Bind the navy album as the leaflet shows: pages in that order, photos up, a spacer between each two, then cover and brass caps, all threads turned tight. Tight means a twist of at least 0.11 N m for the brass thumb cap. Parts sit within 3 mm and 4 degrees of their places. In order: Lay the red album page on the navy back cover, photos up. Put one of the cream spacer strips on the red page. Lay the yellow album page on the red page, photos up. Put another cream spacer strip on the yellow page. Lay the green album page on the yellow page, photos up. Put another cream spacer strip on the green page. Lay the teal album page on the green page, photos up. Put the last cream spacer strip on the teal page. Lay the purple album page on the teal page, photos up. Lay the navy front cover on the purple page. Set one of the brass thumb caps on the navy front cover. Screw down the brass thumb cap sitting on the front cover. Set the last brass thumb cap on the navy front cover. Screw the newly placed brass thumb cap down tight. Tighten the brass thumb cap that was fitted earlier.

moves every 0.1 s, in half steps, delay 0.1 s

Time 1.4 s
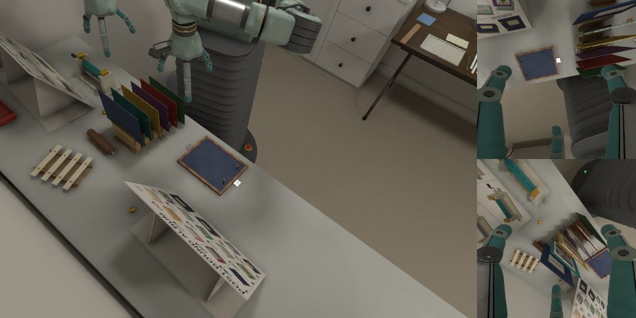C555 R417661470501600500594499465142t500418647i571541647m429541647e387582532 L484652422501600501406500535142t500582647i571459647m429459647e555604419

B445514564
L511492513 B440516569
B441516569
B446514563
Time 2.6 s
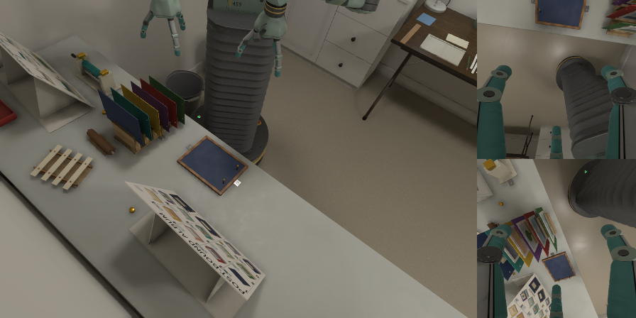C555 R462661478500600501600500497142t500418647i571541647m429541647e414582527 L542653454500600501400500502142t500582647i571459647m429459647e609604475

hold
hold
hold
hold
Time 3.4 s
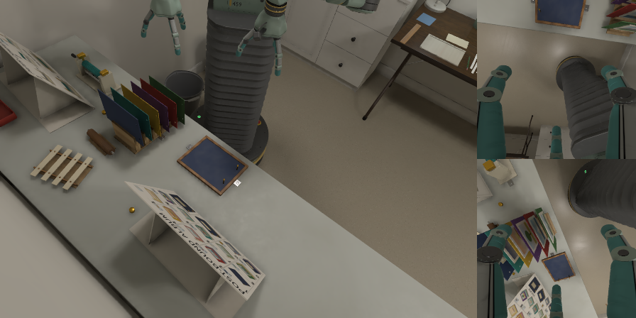C555 R463661480500600500600500497142t500418647i571541647m429541647e414583527 L542652455500600500400500503142t500582647i571459647m429459647e609604475

R502552502e502558496 L504554502e498560500
R502546500e502552496 L502548500e498552500
R502530500 L502530500e498534500
hold
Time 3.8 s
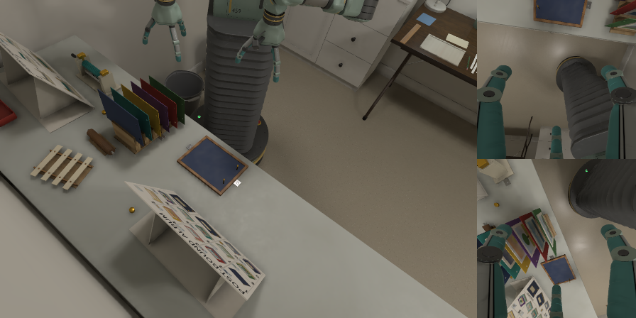C555 R463669480500600500600500497142t500418647i571541647m429541647e414591527 L542660456500600500400500503142t500582647i571459647m429459647e609612475

hold
hold
hold
hold
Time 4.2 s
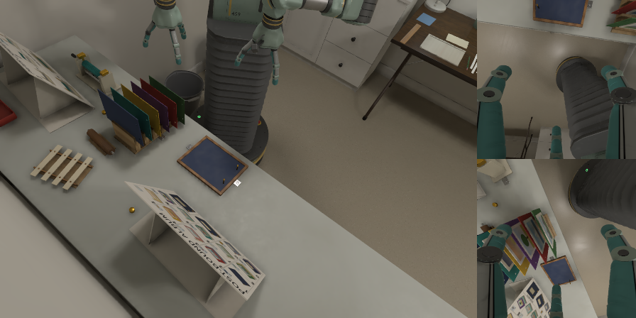C555 R463670480500600500600500497142t500418647i571541647m429541647e414593527 L542662456500600500400500503142t500582647i571459647m429459647e609614475

hold
R498500504t500507500i494496500m506496500 L497508512504498498500t500492500i493504500m507504500
R494502504500498500500t500512500i490494500m510494500 L491518526508496496500t500488500i489506500m511506500
R490502506498496500500t500511500i490494500m510494500 L480536549518492491500t500489500i490506500m510506500
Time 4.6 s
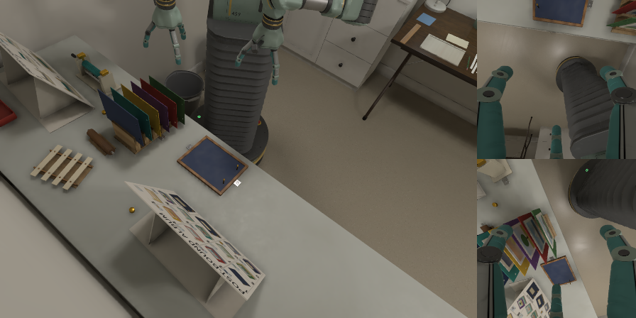C555 R463671480500600500600500497140t500422647i567539647m433539647e414593527 L542662456500600501400500502139t500578647i567461647m433461647e609614475

R488504505t500509499i491495499m509495499 L471552569527490485500t500491500i491505500m509505500
R488504505498496500500t500506500i491495500m509495500 L466564588535486482500t500494500i490506500m510506500
R488504505500496500500t500505500i490495500m510495500 L463568602539484478500t500495500i490506500m510506500
R484506505500494500500t500506500i490494500m510494500 L467562611541482476500t500495500i491505500m509505500
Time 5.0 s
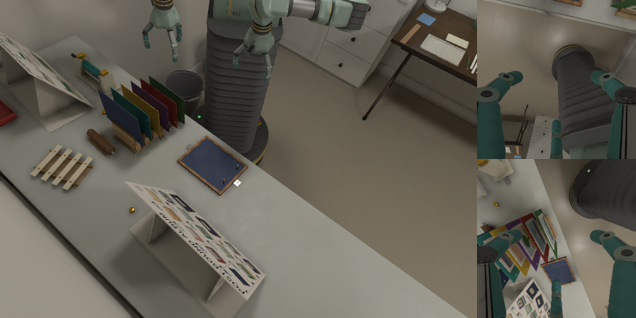C555 R460672480501600499600499500113t500434647i555532647m445532647e412594529 L538670467507599515400508497112t500566647i555468647m445468647e603618472

R480508507498492500500t500507500i490494500m510494500 L471554615541482474500t500493500i490506500m510506500
R474508509498490500500t500508500i490494500m510494500 L477542615541482474500t500492500i490506500m510506500
R472510509498488500500t500508500i490494500m510494500 L481534615541482472500t500492500i490506500m510506500e443576481
R469510511498488500500t500508500i490494500m510494500 L483522613541482472500t500492500i490506500m510506500
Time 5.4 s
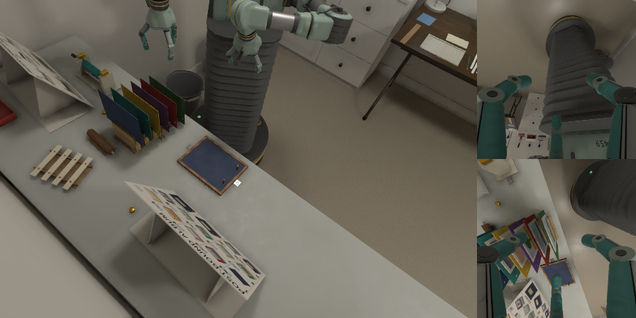C555 R457673481501600499600499504089t500442647i543525647m457525647e410596531 L533679484518591537403523491089t500558647i543475647m457475647e594627468

R467510510498488502500t500508500i490494500m510494500 L487512611541484470500t500492500i490506500m510506500
R467510510496488500500t500509500i489494500m511494500 L489502608541484470500t500491500i489506500m511506500
R465508512496488500500t500511500i489494500m511494500 L491492604542484468500t500490500i489506500m511506500
R465508512496486500500t500512500i494497500m506497500 L491482600540484468500t500488500i495503500m505503500
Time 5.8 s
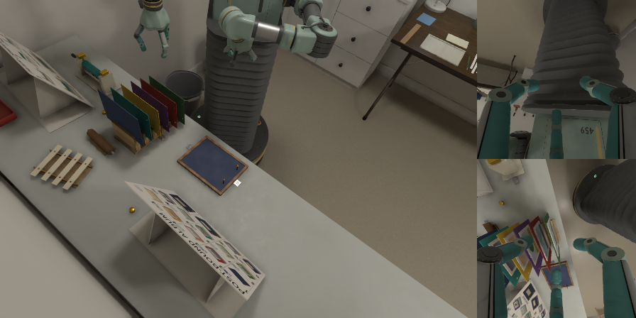C555 R452675482501600498599499510064t500453647i532518647m468518647e406599534 L531681502527577558409540489064t500547647i531482647m469482647e586639466

R465506514496486500500t500512500i495497500m505497500 L493476596540486468500t500488500i495503500m505503500
R465506514496484500500t500512500i497498500m503498500 L494468590540486466500t500487500i497502500
R465506514496484498500t500503499i495497498m505497498 L494460584540488466500t500497499i495503499m505503499
R465504512496484498500t500511496i484491493m516491493 L494454576540488466500t500489497i484509494m516509494
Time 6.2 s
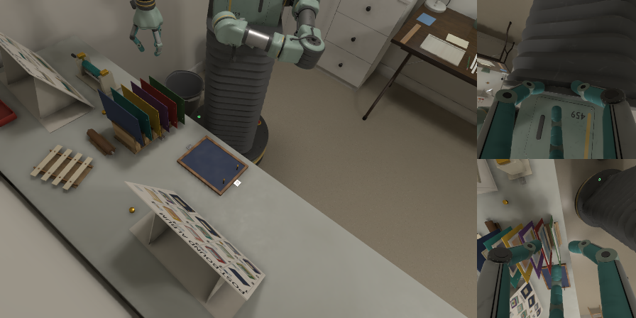C555 R446677484502600496598499518045t500467647i525515647m475515647e402603539 L529677517534558575418557493045t500533647i525485647m475485647e580650466

R467504512496486498500t500502499i498499499m502499499 L495448570540490466500t500497499i497501499m503502499
R469502513494486498500t500510498i491495497m509495497 L495442564540492464500t500490497i491505496m509505496
R471502513494486498500t500498502i508504503m492504503 L495440556538492466500t500500502i508496503m492496503
R473500515494484496500t500501501i500500501m500500501 L496450540529494473500t500501501
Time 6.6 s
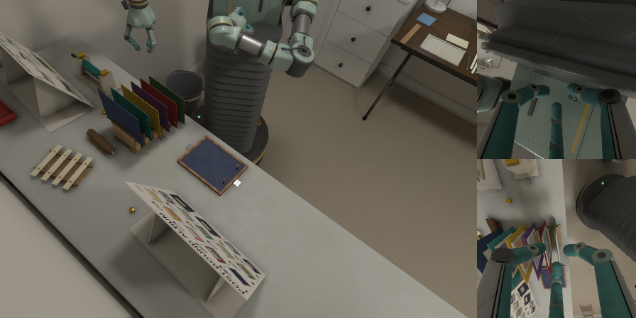C555 R440678485504600493597498526027t500474645i517510644m483510644e398608545 L528668527538534586431572502026t500525645i517490644m483490644e575661467

R475500513494486496500t500497502i507504503m493504503 L499468524t500503502
R484498509496490498500 L501484512508498492500
R492498508498494500500 L502494506i501499500m499499500
Re496510500
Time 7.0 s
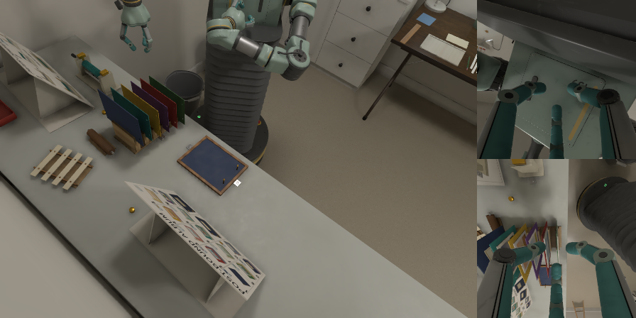C555 R437678487507599491595496532036t500472646i522513646m478513646e394614551 L527663531539522590437577508039t500528647i524487647m476487647e573666468

Ri501501500m499501500
R502498502
hold
hold
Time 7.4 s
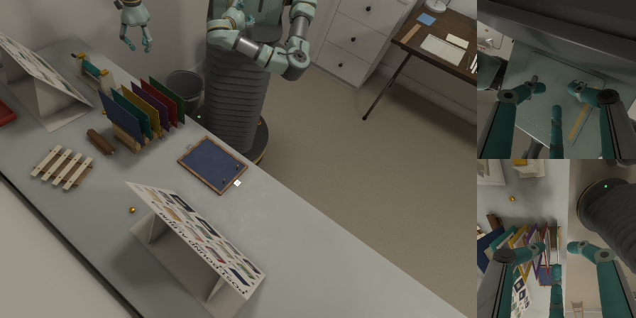C555 R436678487506599491594497533040t500472647i524514647m476514647e394615551 L527663531538521590438578509039t500528647i524486647m476486647e573666468

hold
R504496504 L504498504
R506494504 L506496506
hold
R504494504
hold
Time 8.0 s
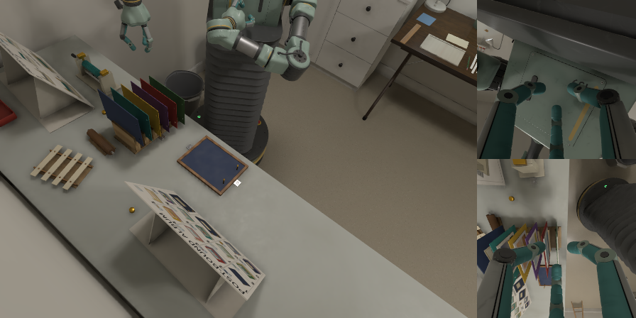C555 R437678487506599491594497533040t500472647i524514647m476514647e394615551 L528663532539521590438578508040t500528647i524486647m476486647e573666468

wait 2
R500496502 L502494502502500496500
R496496502498498498500 L502490504506498490500
R494496504 L500484504513496483500
R492496504496496498500 L498478504519494475500
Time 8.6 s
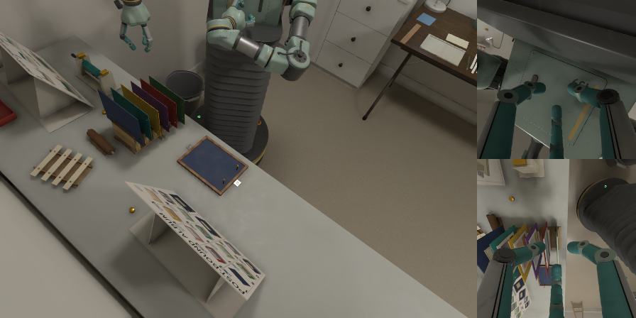C555 R436678487507599491594497534040t500472647i524514647m476514647e394615551 L528662532539520590439579509040t500528647i524486647m476486647e573666468

R492494504496496498500 L496472504524492467500e502540510
R492494504496494498500 L494468502528492463500e506542510
R490494502496494498500 L492468498532492461500e508542510
R488496501494492498500 L490468494536492462500
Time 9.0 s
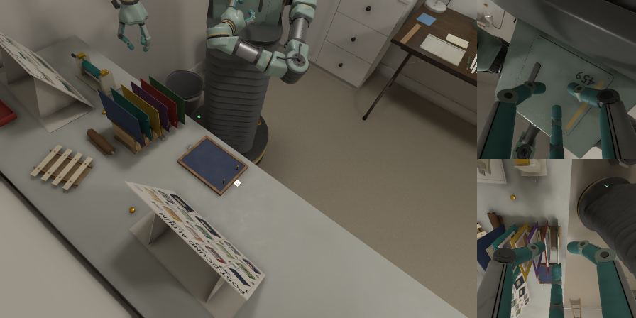C555 R435677487508599489593496536040t500472647i524514647m476514647e393618553 L527658532537504593451585516040t500528647i524486647m476486647e573671469

R484496501494492496500 L486470489538492462500
R484496503492492496500 L485470485540492464500
R484494503492492496500 L483472483540494466500
R484496503492490496500 L481474479542494468500
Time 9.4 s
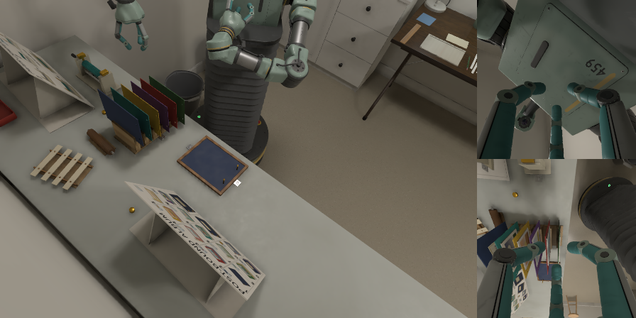C555 R433677487511599487592495540040t500472647i524514647m476514647e391623556 L524653530531478592468589532040t500528647i524486647m476486647e575677471

R484498501492490496500 L479476475543494470500
R486500501492488496500 L479478471545494472500
R486502501492488494500 L478480467547496474500
R488502501492488494500e492550508 L476482465547498476500
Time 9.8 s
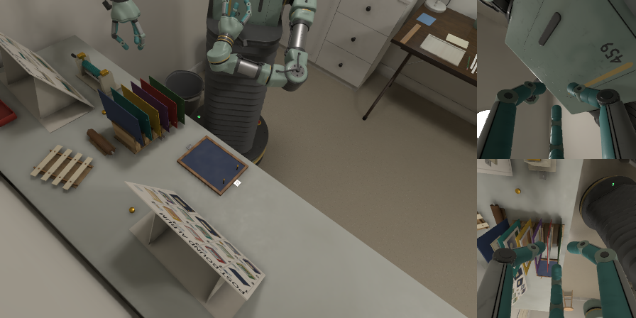C555 R430677487514598483589495544040t500472647i524514647m476514647e389630558 L521649526523454586481584551040t500528647i524486647m476486647e577684473

R488504499490488494500e493540514 L474486461549498478500
R490504500490488496500e497518518 L474488457549500480500
R492506500490488496500e501500520 L472492455551500482500
R494508500490490496500 L472494453551502484500
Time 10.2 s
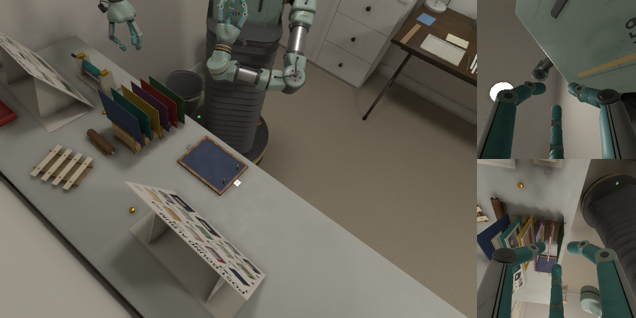C555 R428678486519596480586494550040t500472647i524514647m476514647e388636561 L516646520515431571489570570040t500528647i524486647m476486647e578691477

R496510500490490496500 L472496451551502486500
R496510498490490496500 L471500447551504486500
R496510498490490494500 L471502445553506488500
R496510496490488494500 L471506443553506490500
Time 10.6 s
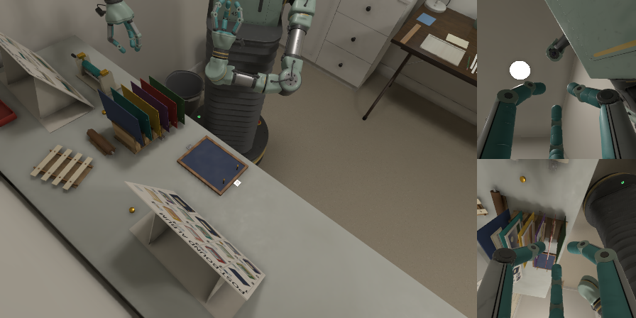C555 R427679486523594476583494556040t500472647i524514647m476514647e389633565 L512645511509414550495549587040t500528647i524486647m476486647e576698481

R498512496490488494500 L471510441552508494500
R500514496490488496500 L471514439552510494500
R502516496490490496500 L473516439552512496500
R504516496490490496500 L473518437552514498500
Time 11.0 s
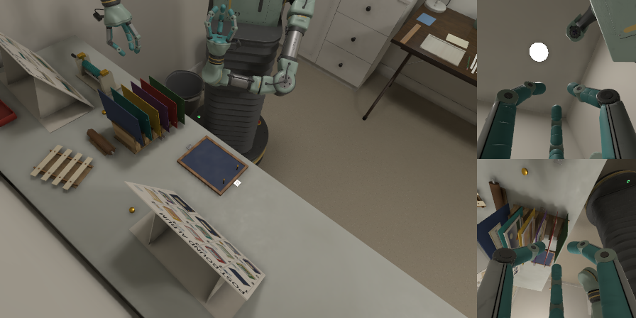C555 R426682485527592473579494561040t500472647i524514647m476514647e389632567 L506646501507403524501524597040t500528647i524486647m476486647e573705486

R504516496490490496500 L475522437552514498500
R506518494490488496500 L475526435552516500500
R506520494490488496500 L475530435550518500500
R508520494490488494500 L477532435550520502500e473512521
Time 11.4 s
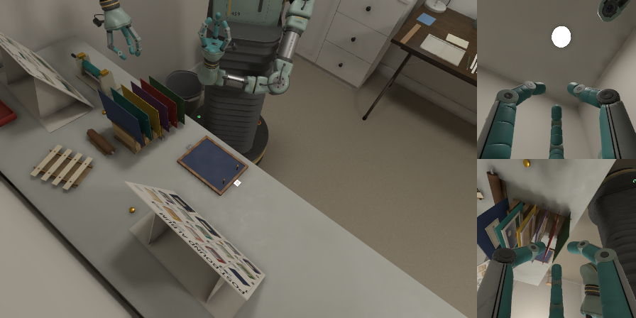C555 R427685483531590470575496566040t500472647i524514647m476514647e389632569 L502649490507400496508496600040t500528647i524486647m476486647e569710491

R508520494490490494500 L479536435550520502500
R508520494490490494500 L479538435548522504500
R508520494490490496500 L481542435548524504500
R508520494490490496500 L483544433546526504500
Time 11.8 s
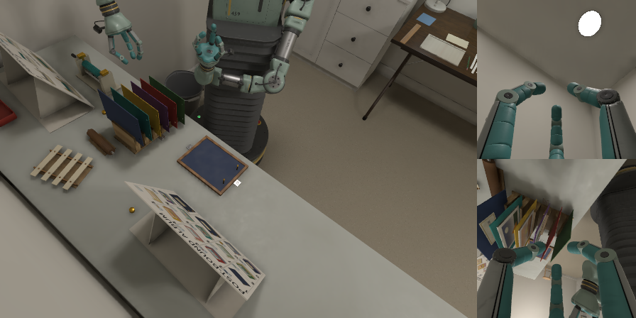C555 R428688482536587468571497570040t500472647i524514647m476514647e389633569 L498655478506405469519471594040t500528647i524486647m476486647e565712495

R508520492490490496500 L485546433546528504500
R510520492492492496500 L487548433546528506500
R510520492492492496500 L489552433544530506500
R510520494492492496500 L491554436544530506500
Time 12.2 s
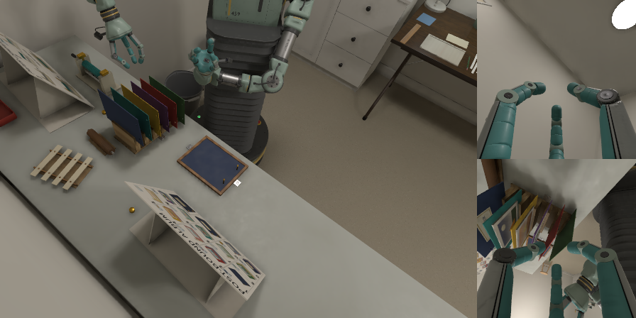C555 R429692481540585466567498574040t500472647i524514647m476514647e389634569 L495663467502415447532450580040t500528647i524486647m476486647e564712495

R508516496492492496500 L493558436542532506500
R508514496 L495560436542534506500
R506510498496496498500 L497560440538534506500e526468463
R506508498496496498500 L499556444534530506500
